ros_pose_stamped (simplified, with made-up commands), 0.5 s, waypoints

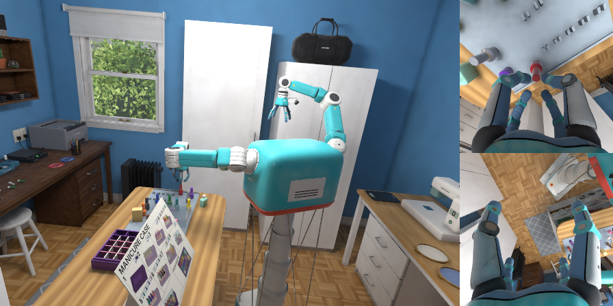R 395 -141 523, 0 0 -100, 0 100 0, 126, tips 0 -73 123, 72 0 123, 0 72 123, -72 0 123. L 498 436 109, -1 1 -100, 26 96 1, 28, tips 0 20 123, 20 0 123, 0 -21 123, -20 0 123. Base. Camera -978 747 824, 87 -37 -33, -36 -93 8
right_pose: {position: {x: 0.3947, y: -0.1410, z: 0.5233}, orientation: {x: 0.000, y: -1.000, z: -0.001, w: 0.001}}
right_gripper: {position: 0.1261}
right_thumb: {thumb_x: 0.0000, thumb_y: -0.0726, thumb_z: 0.1232}
right_index: {index_x: 0.0724, index_y: 0.0000, index_z: 0.1233}
right_middle: {middle_x: 0.0000, middle_y: 0.0724, middle_z: 0.1233}
right_ring: {ring_x: -0.0724, ring_y: 0.0000, ring_z: 0.1233}
left_pose: {position: {x: 0.4981, y: 0.4356, z: 0.1091}, orientation: {x: -0.133, y: -0.991, z: -0.005, w: 0.005}}
left_gripper: {position: 0.0276}
left_thumb: {thumb_x: 0.0000, thumb_y: 0.0204, thumb_z: 0.1227}
left_index: {index_x: 0.0203, index_y: 0.0000, index_z: 0.1231}
left_middle: {middle_x: 0.0000, middle_y: -0.0206, middle_z: 0.1227}
left_ring: {ring_x: -0.0204, ring_y: 0.0000, ring_z: 0.1226}
base: {forward: 0.0000, left: 0.0000, turn_left: 0.000}

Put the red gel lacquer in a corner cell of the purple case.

right_pose: {position: {x: 0.3948, y: -0.1410, z: 0.5233}, orientation: {x: 0.000, y: -1.000, z: -0.001, w: 0.002}}
left_pose: {position: {x: 0.4973, y: 0.4364, z: 0.0751}, orientation: {x: -0.133, y: -0.991, z: -0.005, w: 0.005}}
left_gripper: {position: 0.0280}
left_thumb: {thumb_x: 0.0000, thumb_y: 0.0212, thumb_z: 0.1226}
left_index: {index_x: 0.0202, index_y: 0.0000, index_z: 0.1231}
left_middle: {middle_x: 0.0000, middle_y: -0.0207, middle_z: 0.1227}
left_ring: {ring_x: -0.0205, ring_y: 0.0000, ring_z: 0.1226}
base: {forward: 0.0001, left: 0.0000, turn_left: 0.000}
